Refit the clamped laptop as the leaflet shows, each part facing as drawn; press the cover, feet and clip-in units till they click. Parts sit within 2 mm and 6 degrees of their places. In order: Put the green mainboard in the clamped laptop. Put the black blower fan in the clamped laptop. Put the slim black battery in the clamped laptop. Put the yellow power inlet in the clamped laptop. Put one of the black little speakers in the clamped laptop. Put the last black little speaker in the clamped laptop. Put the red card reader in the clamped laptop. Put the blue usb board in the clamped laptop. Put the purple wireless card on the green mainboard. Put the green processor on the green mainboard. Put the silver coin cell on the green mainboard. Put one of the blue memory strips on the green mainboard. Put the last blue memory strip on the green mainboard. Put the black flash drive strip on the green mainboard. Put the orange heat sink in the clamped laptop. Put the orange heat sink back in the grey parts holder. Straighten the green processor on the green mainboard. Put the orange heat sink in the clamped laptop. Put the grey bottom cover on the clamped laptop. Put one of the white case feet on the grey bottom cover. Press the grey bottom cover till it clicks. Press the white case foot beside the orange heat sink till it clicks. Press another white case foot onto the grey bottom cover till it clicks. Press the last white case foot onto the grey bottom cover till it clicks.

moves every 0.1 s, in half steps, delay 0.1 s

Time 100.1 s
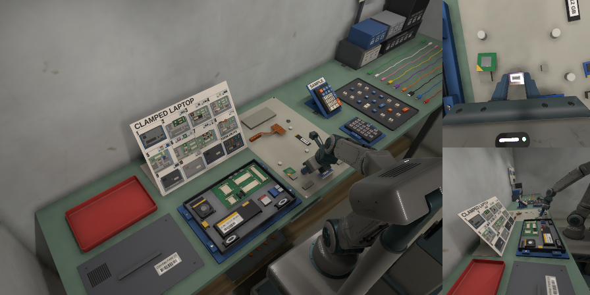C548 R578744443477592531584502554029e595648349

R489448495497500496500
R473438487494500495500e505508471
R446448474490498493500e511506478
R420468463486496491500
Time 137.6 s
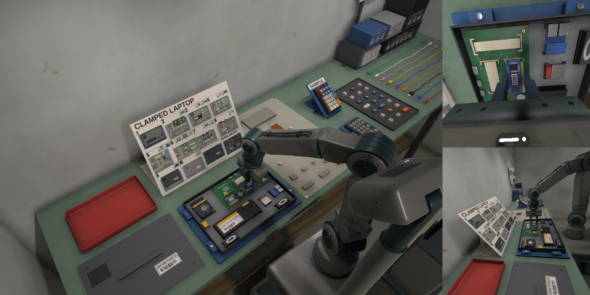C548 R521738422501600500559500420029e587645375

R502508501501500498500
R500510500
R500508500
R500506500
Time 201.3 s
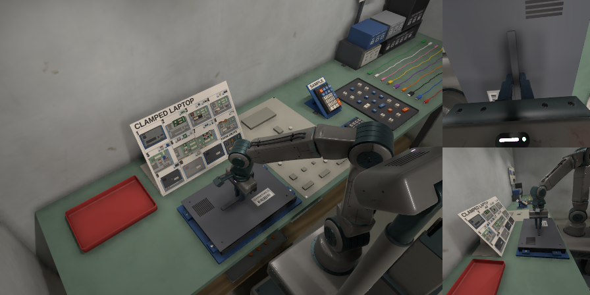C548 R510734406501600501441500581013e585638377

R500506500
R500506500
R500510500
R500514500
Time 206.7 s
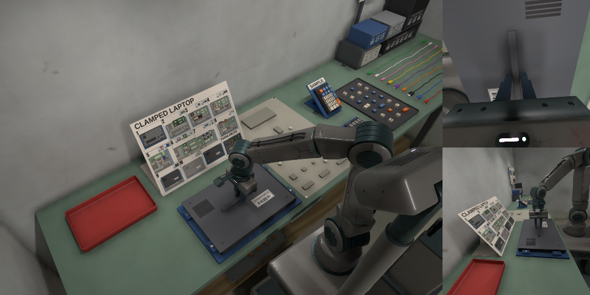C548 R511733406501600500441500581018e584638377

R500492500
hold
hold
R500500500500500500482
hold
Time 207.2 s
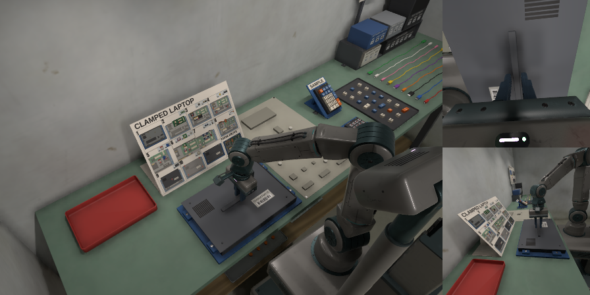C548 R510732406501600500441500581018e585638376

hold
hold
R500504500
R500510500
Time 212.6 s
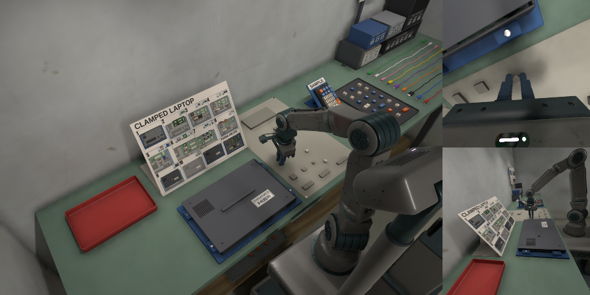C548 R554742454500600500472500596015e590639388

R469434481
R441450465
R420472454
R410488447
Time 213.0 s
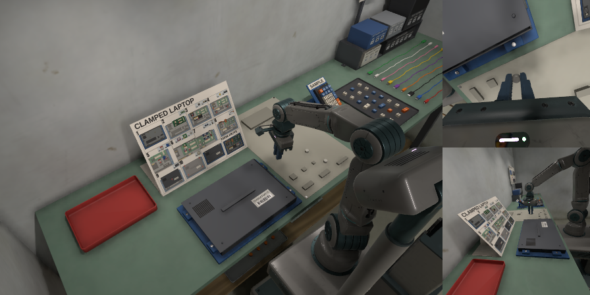C548 R547729450500600500472500596015e589638381

R406498446
R406500446
R408500446
R406500446
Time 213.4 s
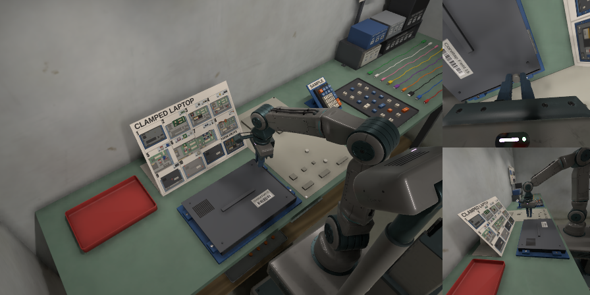C548 R528728439501600500472500596015e587638382

R406500446
R406500446
R406500446e466514548
R406500446e458518551
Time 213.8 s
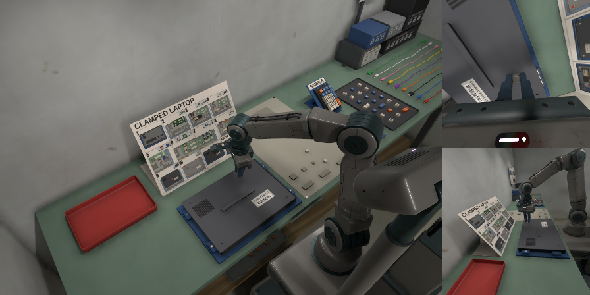C548 R508728427501600500472500596015e581640390

R406500446e449522546
R406500446e441526538
R408500446e435530533
R410502447
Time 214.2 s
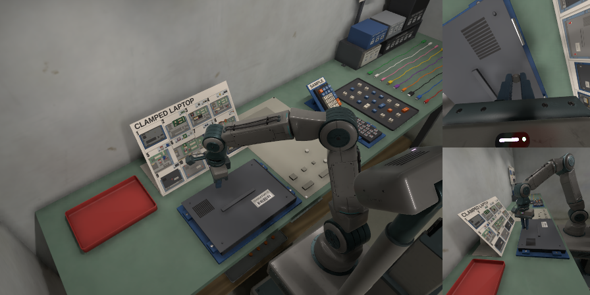C548 R488728416501600500472500596015e570645400

R417506451
R429512459
R453516473
R476516486
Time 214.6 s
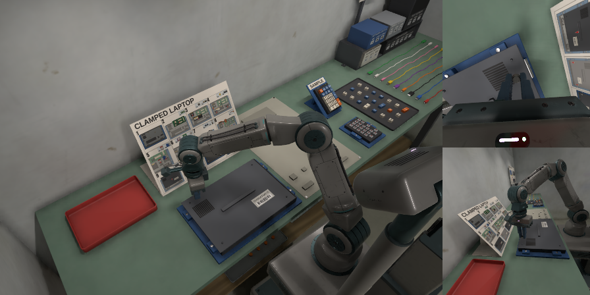C548 R470729405501600500472500596015e556652404

R491512496
R496510498
hold
hold
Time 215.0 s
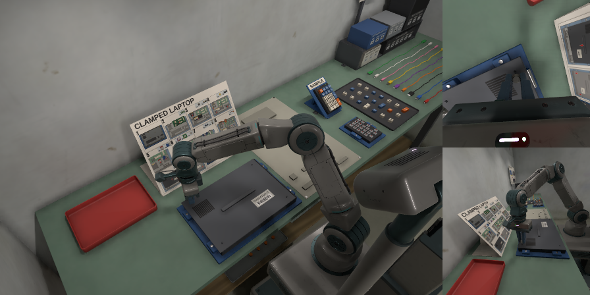C548 R467732403500600500472500596015e552654405

hold
R500504500
R498506499
R498508499
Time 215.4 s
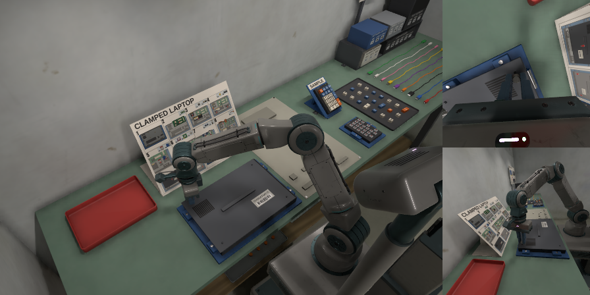C548 R467733403500600500472500596015e552654405

R500508500
R502510501
R502510501
hold
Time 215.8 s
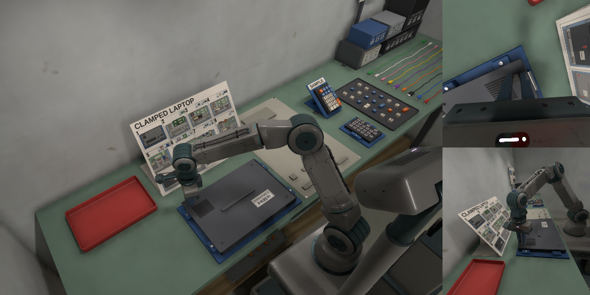C548 R467734403500600500472499596015e552654405

R502512501
hold
R502512501501500498500
R502510501
R502506501
R502500501
R502496501
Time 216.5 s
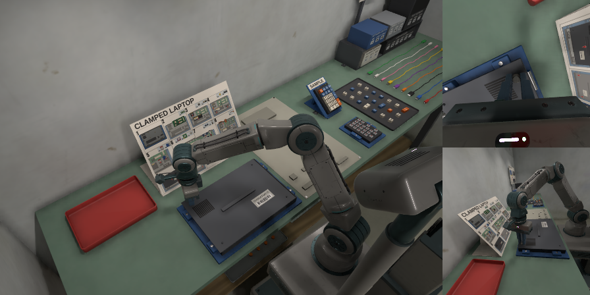C548 R467734403500600501472499596015e552654405

R502490501500502500500
R500492500500514500500
R500496500500526500500
R500500500500532500500
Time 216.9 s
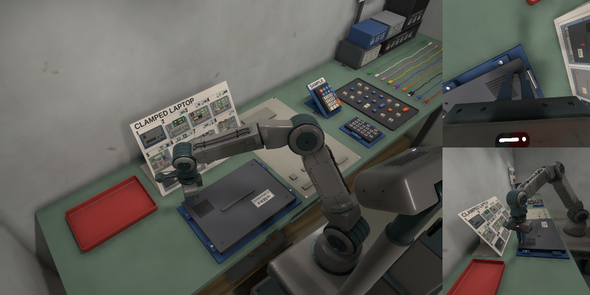C548 R467732403500600501476499597015e552653404

R500500500500532500500
R500500500500532500500
R500500500500532500500
R500498500498532499500
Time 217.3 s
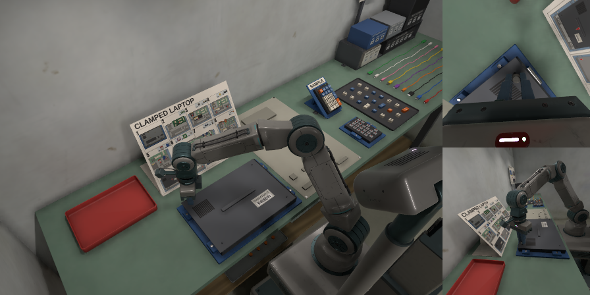C548 R467732403500600501499499600015e552653402

R500500500498532499500
R500500500500534500500
R500500500500532500500
R500500500500518500500
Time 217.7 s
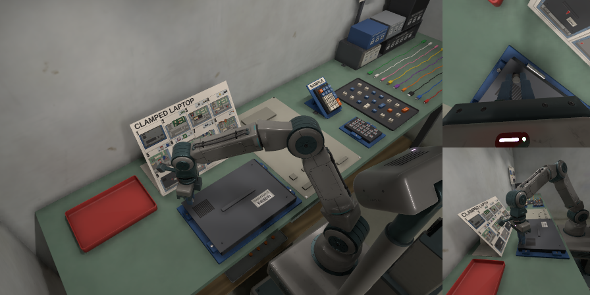C548 R467732403501600500523500597015e551652401

R500500500500506500500
hold
hold
hold
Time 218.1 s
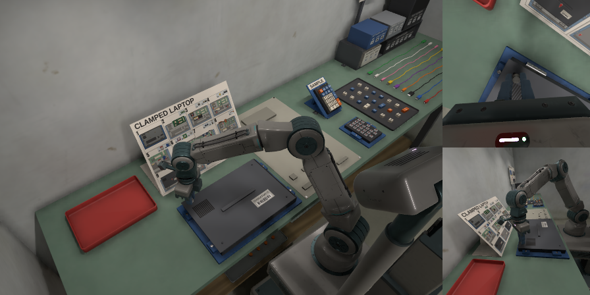C548 R467732403501600500532500595015e551652400

R501504503
R501506503
R501508503
R500508500
R500510500
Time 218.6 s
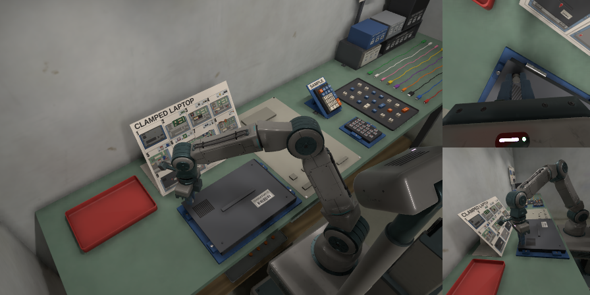C548 R467733404501600500532500595015e551652400

R500512500
hold
hold
R500506500
R500502500
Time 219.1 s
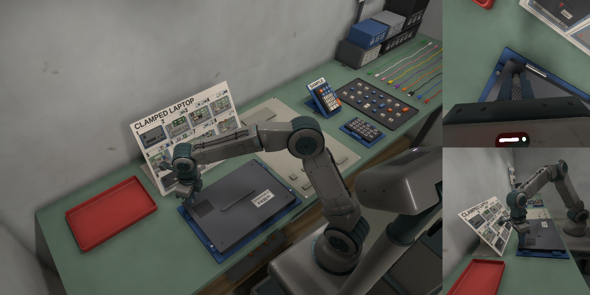C548 R467734404500600500532500595015e551652400

R500496500
R500492500502498501500
R500492500502486501500
R500496500500474500500
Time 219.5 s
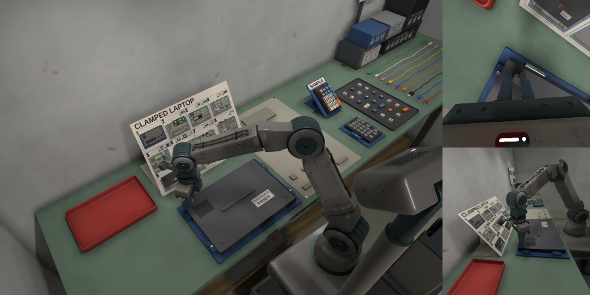C548 R467733404500600501530499595015e551652400

R499500502500468500500
R500500500500468500500e502504514
R501498498500468500500
R502500501500468500500
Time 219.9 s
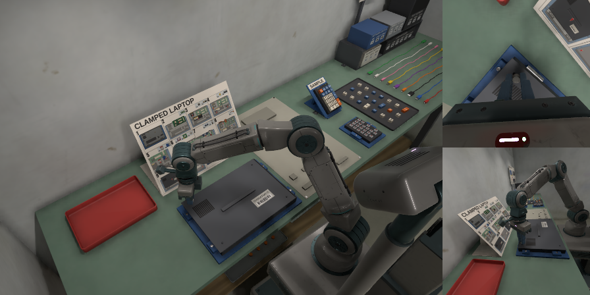C548 R467732404500600501507499600015e552653402

R500500500500468500500
R500500500500468500500
R499500502500466500500
R500500500500468500500
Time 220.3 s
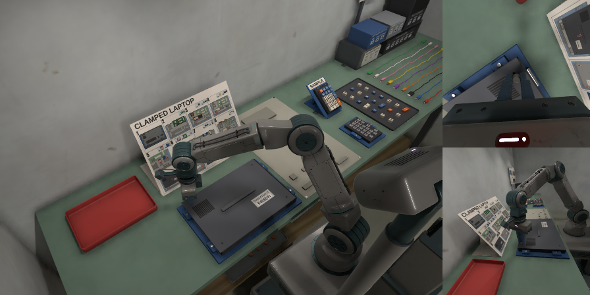C548 R467732404500600501483499599015e552653404

R500500500500482500500
hold
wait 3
R501502498500498500500
R503504499
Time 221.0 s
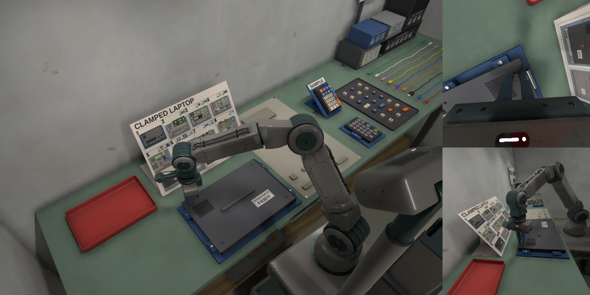C548 R467732404500600501472499596015e552654405

R503508499
R500508500
R500510500
R500510500
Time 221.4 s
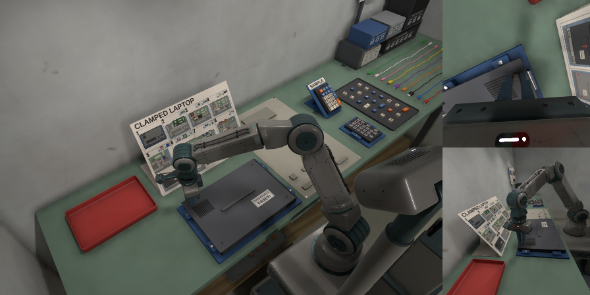C548 R467734403500600501471499596015e552654405

hold
hold
R502498501
R506488505
R523484516
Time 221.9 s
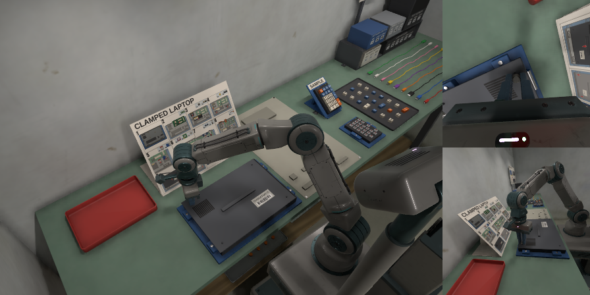C548 R467734403500600501471499596015e552654405

R538490527
R538504527
R528514520
R514518511
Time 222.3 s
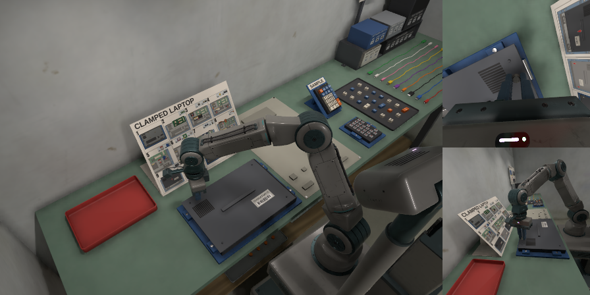C548 R473732408500600501471499596015e558651404

R506516505
R502510501
hold
hold
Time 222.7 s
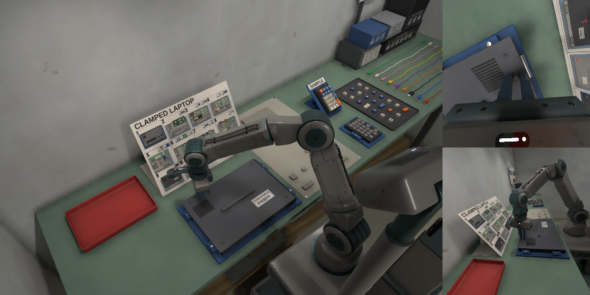C548 R475735409500600501471499596015e559650405

R500502500500500500510
hold
hold
hold
R498492499
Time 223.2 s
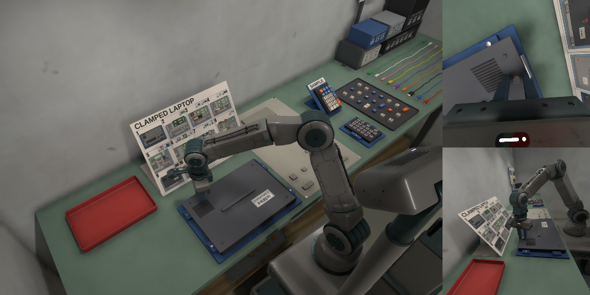C548 R475735409500600501471499596025e559651405

R498478499
R500460500
R502448501
R502450501
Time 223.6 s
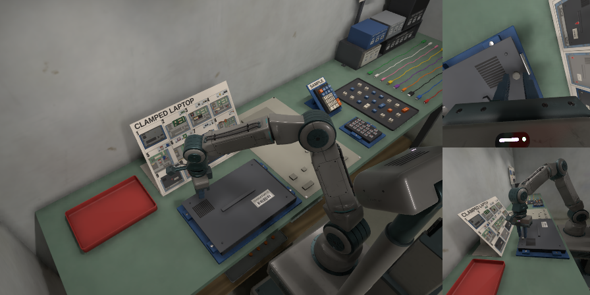C548 R475729409500600501471499596025e560650404

R500468500
R500492500
R500512500
R500518500
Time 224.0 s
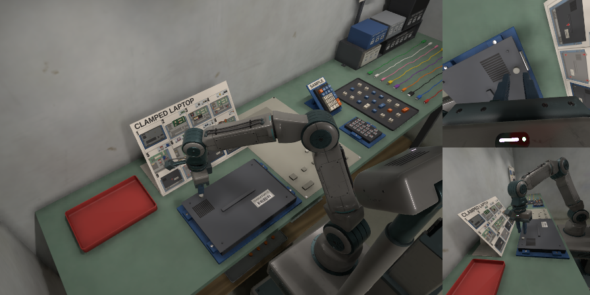C548 R475724409500600501471499596025e561649402

hold
hold
hold
R502510501
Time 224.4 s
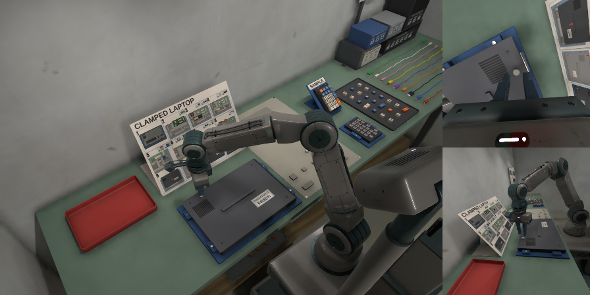C548 R475726409500600501471499596025e560649403

R502524501
R502532501
R502532501
R502528501
